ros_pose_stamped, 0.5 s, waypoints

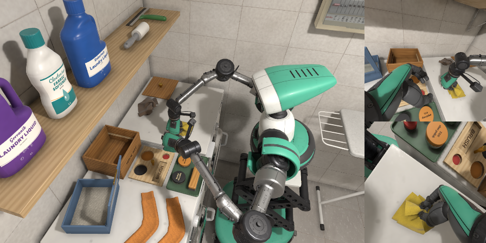R 528 -67 29, -5 -66 -75, 7 74 -67, 0, tips 16 31 124, 23 46 124, 6 45 124, -10 43 56, -22 42 51. L 482 156 211, 1 -71 -70, -100 -1 -1, 36, tips 15 -22 124, 24 -72 125, 6 -72 126, -10 -40 66, -22 -39 59. Base. Camera 243 861 1043, 20 -69 -70, -96 -28 0
right_pose: {position: {x: 0.5276, y: -0.0675, z: 0.0287}, orientation: {x: -0.039, y: -0.933, z: 0.356, w: 0.009}}
right_gripper: {position: 0.0000}
right_thumb: {thumb_x: 0.0158, thumb_y: 0.0311, thumb_z: 0.1239}
right_index: {index_x: 0.0231, index_y: 0.0456, index_z: 0.1241}
right_middle: {middle_x: 0.0065, middle_y: 0.0450, middle_z: 0.1244}
right_ring: {ring_x: -0.0101, ring_y: 0.0434, ring_z: 0.0557}
right_little: {little_x: -0.0219, little_y: 0.0418, little_z: 0.0508}
left_pose: {position: {x: 0.4815, y: 0.1562, z: 0.2110}, orientation: {x: 0.654, y: -0.651, z: 0.275, w: 0.269}}
left_gripper: {position: 0.0356}
left_thumb: {thumb_x: 0.0148, thumb_y: -0.0215, thumb_z: 0.1240}
left_index: {index_x: 0.0240, index_y: -0.0723, index_z: 0.1251}
left_middle: {middle_x: 0.0063, middle_y: -0.0720, middle_z: 0.1255}
left_ring: {ring_x: -0.0101, ring_y: -0.0400, ring_z: 0.0657}
left_little: {little_x: -0.0217, little_y: -0.0388, little_z: 0.0591}
base: {forward: 0.0000, left: 0.0000, turn_left: 0.000}

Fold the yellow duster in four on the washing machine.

right_pose: {position: {x: 0.5286, y: -0.0663, z: 0.0244}, orientation: {x: -0.040, y: -0.932, z: 0.359, w: 0.007}}
right_thumb: {thumb_x: 0.0158, thumb_y: 0.0426, thumb_z: 0.1206}
right_index: {index_x: 0.0218, index_y: 0.0423, index_z: 0.1227}
right_middle: {middle_x: 0.0052, middle_y: 0.0409, middle_z: 0.1225}
right_ring: {ring_x: -0.0102, ring_y: 0.0437, ring_z: 0.0556}
right_little: {little_x: -0.0215, little_y: 0.0418, little_z: 0.0507}
left_pose: {position: {x: 0.4816, y: 0.1557, z: 0.2107}, orientation: {x: 0.654, y: -0.652, z: 0.274, w: 0.268}}
left_gripper: {position: 0.0357}
left_thumb: {thumb_x: 0.0149, thumb_y: -0.0211, thumb_z: 0.1240}
left_index: {index_x: 0.0238, index_y: -0.0720, index_z: 0.1252}
left_middle: {middle_x: 0.0064, middle_y: -0.0726, middle_z: 0.1255}
left_ring: {ring_x: -0.0102, ring_y: -0.0399, ring_z: 0.0657}
left_little: {little_x: -0.0212, little_y: -0.0392, little_z: 0.0588}
